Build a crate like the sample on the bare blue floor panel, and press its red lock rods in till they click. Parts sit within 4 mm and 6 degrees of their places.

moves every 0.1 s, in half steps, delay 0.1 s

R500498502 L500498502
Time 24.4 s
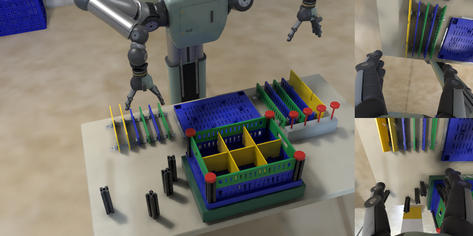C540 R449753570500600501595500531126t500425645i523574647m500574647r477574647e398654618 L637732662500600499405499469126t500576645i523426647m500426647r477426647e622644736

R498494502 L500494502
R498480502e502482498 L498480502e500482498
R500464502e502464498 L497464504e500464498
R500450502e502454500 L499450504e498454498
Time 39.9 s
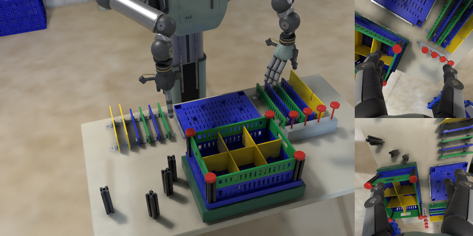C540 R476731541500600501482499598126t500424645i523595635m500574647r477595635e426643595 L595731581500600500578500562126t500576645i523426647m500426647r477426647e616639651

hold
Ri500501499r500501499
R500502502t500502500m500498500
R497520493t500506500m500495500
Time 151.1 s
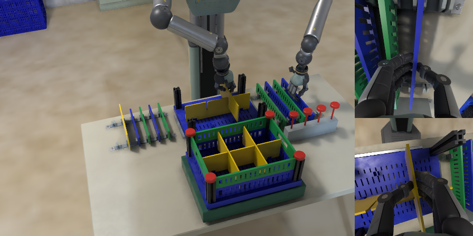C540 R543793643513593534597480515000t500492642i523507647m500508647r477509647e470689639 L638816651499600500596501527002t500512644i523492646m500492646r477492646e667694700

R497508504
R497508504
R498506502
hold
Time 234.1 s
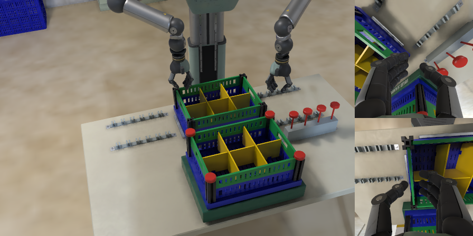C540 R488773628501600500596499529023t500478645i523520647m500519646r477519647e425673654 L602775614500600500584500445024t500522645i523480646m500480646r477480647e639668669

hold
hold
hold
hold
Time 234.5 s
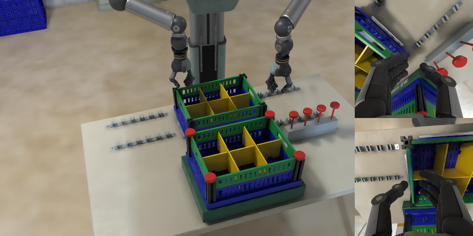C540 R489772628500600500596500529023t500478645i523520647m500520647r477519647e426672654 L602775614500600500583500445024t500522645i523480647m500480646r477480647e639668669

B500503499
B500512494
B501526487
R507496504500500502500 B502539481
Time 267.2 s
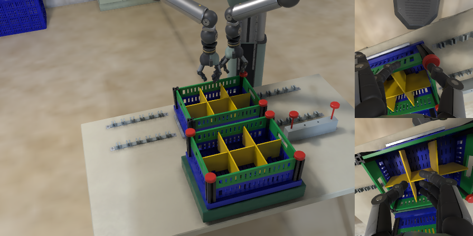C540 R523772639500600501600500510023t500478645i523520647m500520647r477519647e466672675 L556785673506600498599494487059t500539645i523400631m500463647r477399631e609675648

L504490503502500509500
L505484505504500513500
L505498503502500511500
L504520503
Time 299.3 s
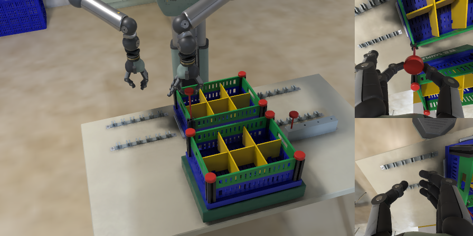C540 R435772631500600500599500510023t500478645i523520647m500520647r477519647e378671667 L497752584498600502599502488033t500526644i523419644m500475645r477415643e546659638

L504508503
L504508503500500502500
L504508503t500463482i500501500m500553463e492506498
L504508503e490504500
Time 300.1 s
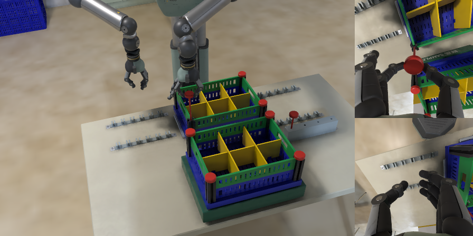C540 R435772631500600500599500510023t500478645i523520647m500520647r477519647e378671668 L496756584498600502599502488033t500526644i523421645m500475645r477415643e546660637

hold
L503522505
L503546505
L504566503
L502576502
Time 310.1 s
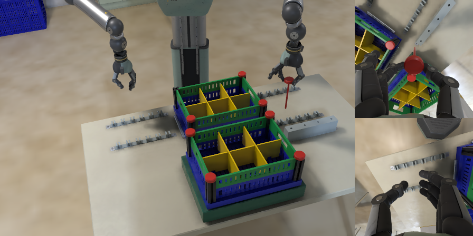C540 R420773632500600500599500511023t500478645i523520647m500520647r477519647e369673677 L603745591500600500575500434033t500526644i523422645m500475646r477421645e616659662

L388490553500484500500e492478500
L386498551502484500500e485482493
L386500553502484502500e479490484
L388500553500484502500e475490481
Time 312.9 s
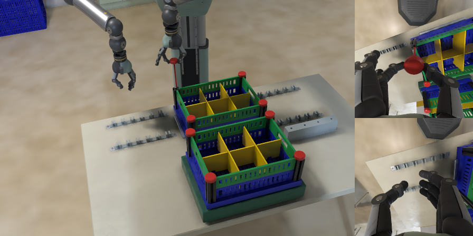C540 R420773632500600500599500510023t500478645i523520647m500520647r477519647e369673677 L479750647499600501599501488033t500526644i523422645m500476646r477421645e549651640

hold
hold
hold
L502500502
L500504502
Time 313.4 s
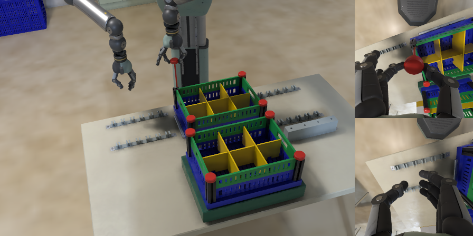C540 R420773632500600500599500511023t500478645i523520647m500520647r477519647e369673677 L479750647499600501599502488033t500526644i523422645m500476646r477421645e549651640

L499508504502500500500
L499508504
L499508504
L500508502
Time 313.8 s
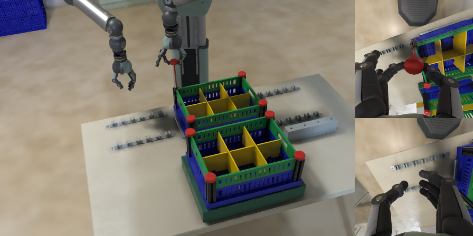C540 R420773632500600500599500510023t500478645i523520647m500520647r477519647e369673677 L479752647499600502599502488033t500526644i523422645m500476646r477421645e548652640

L502510502
L502510502
L502510502
L504508503
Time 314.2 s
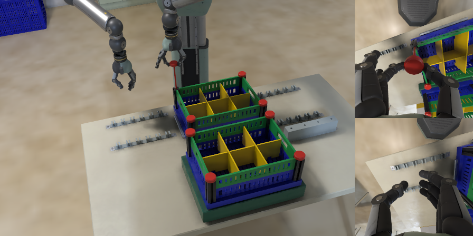C540 R420773632500600500599500511023t500478645i523520647m500520647r477519647e369673677 L478754647499600502599502488033t500526644i523422645m500476646r477421645e548654639

L504508503
hold
hold
hold
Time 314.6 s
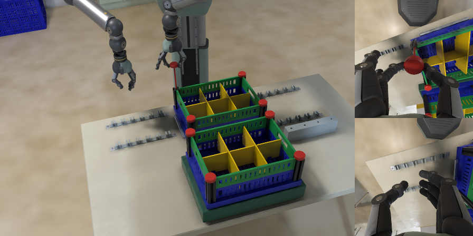C540 R420773632500600500599500511023t500478645i523520647m500520647r477519647e369673677 L478756647499600502599502488033t500526644i523422645m500476646r477421645e547655639

L504522503
L504546503
L502564502502500500500e487536491
L502574502
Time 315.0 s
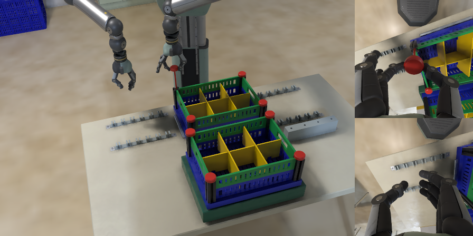C540 R420773632500600500599500510023t500478645i523520647m500520647r477519647e369673677 L478765647499600503599502488033t500526644i523422645m500476646r477421645e545660637

L502578502500500502500
L502578502
L502570502
L504562503
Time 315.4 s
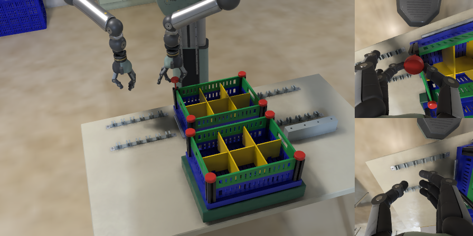C540 R420773632500600500599500511023t500478645i523520647m500520647r477519647e369673677 L478780647498600503599502488033t500526644i523422645m500476646r477421645e543669636

L501546504
L502528502
L502514502
hold
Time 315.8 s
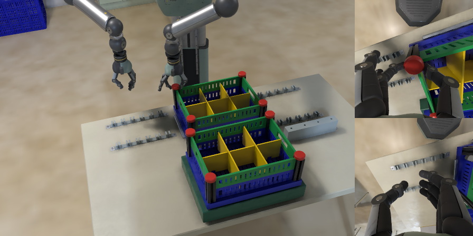C540 R420773632500600500599500511023t500478645i523520647m500520647r477519647e369673677 L478790647498600503599502488033t500526644i523422645m500476646r477421645e541677636

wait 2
L502496502t500480493m500531487
Lt500500501m500501500
L502496502t500501500m500500501
L502494502m500501500e500494500
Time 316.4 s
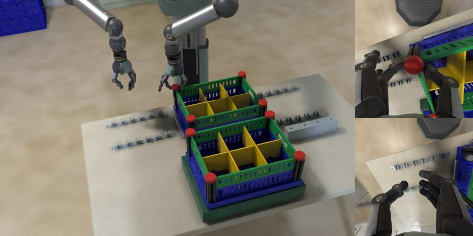C540 R420773632500600500599500510023t500478645i523520647m500520647r477519647e369673677 L478789647498600502599502488035t500527644i523422645m500474646r477421645e541677636

Lt500500499m500501499e500494500
Re503494496 L502492500t500500499m500500499
L504478501t500504500i500498499m500496499r500498499
L500464502t500510500i500488494m500491499r500488493
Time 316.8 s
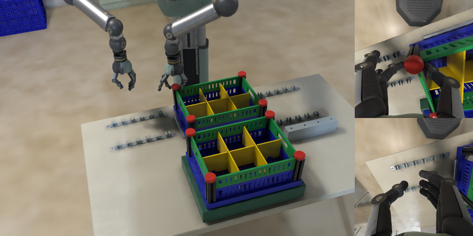C540 R420773632500600500599500511023t500478645i523520647m500520647r477519647e369672677 L478788647498600502599502488039t500529644i523422645m500472646r477421645e542675636

L482468509t500511501i500486492m500490500r500486492
L463482511498500498500t500507501i500486492m500493501r500486492
L457498512496500497500i500487491r500488491
L463512511496500497500i500489492r500490492
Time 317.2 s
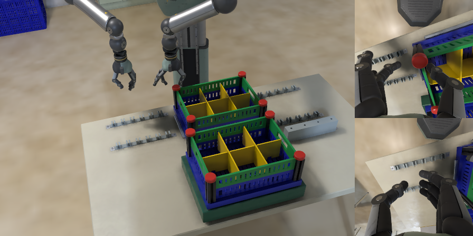C540 R420773632500600500599500511023t500478645i523520647m500520647r477519647e369672677 L473782648499600502599501488058t500538645i523407637m500463647r477406636e535673637

L480520506i500492494r500495496
L498522502m500501500
L504524501r500496496e494512501
L504532501i500498498r500497497
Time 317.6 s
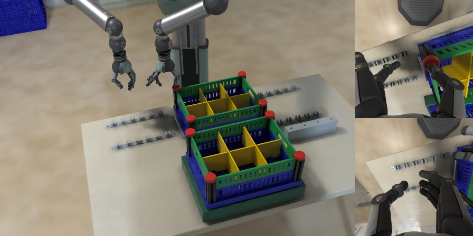C540 R419773632500600500599500510023t500478645i523520647m500520647r477519647e369672677 L468785649501600501599499488060t500540645i523399630m500462647r477401632e531675638

L502534500i500498498
L502530500
L504516501t500498502
L506502501
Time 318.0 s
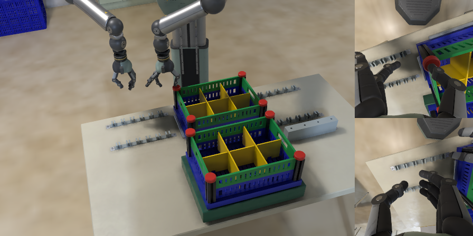C540 R420773632500600500599500510023t500478645i523520647m500520647r477519647e369672677 L468786649504600500599496488060t500540643i523399631m500463647r477398629e528675639

L506490501t500497503
L504482501t500497502
L502482502
Lt500500499
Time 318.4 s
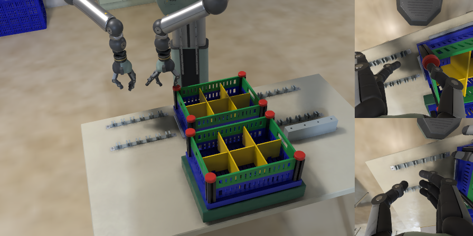C540 R420773632500600500599500511023t500478645i523520647m500520647r477519647e369672677 L469784649501600501599499488058t500538646i523399631m500463647r477398629e531674638

Lt500501499
hold
L504496503t500502500m500499500
L504474503t500505500m500496500
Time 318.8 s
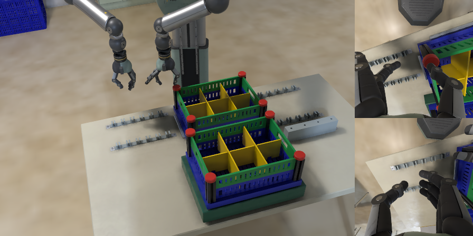C540 R420773632500600500599500510023t500478645i523520647m500520647r477519647e369672677 L469783649500600501599500488058t500538645i523399631m500463647r477398629e532673638

L504444501t500508500m500492500
L504416503t500510500m500490500e513444505
L504402503498500500500e513434509
L501414504e513446509
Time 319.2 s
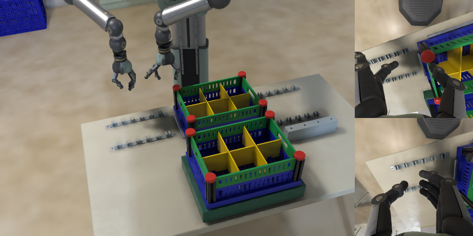C540 R420773632500600500599500511023t500478645i523520647m500520647r477519647e369672677 L469772649500600501599501488070t500544645i523399631m500456647r477398629e534666638

L504438503e509462508
L504468501
L502490500500500500500
hold
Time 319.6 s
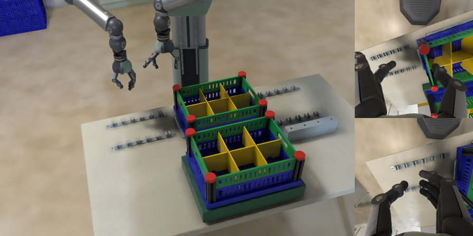C540 R420773632500600500599500510023t500478645i523520647m500520647r477520647e369672677 L469758649500600500599500488079t500549645i523399631m500453647r477398629e537657640

hold
hold
hold
hold
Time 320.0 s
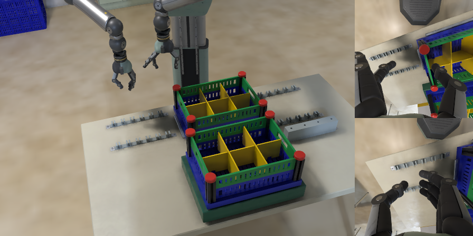C540 R420773632500600500599500511023t500478645i523520647m500520647r477519647e369672677 L469758649500600500599500488079t500549645i523399631m500453647r477398629e536657640

hold
hold
hold
hold
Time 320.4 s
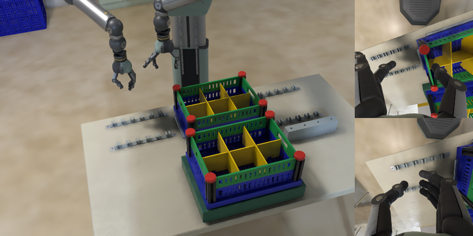C540 R420773632500600500599500510023t500478645i523520647m500520647r477519647e369672677 L469758649500600500599500488079t500549645i523399631m500452647r477398629e536657640

hold
hold
hold
hold
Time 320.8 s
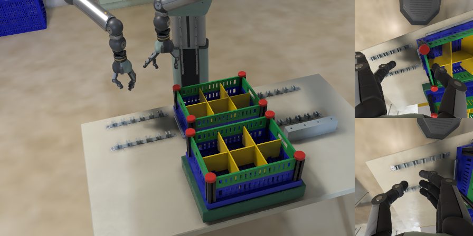C540 R420773632500600500599500510023t500478645i523520647m500520647r477520647e369672677 L469758649500600500599500488079t500549645i523399631m500452647r477398629e536657640

done
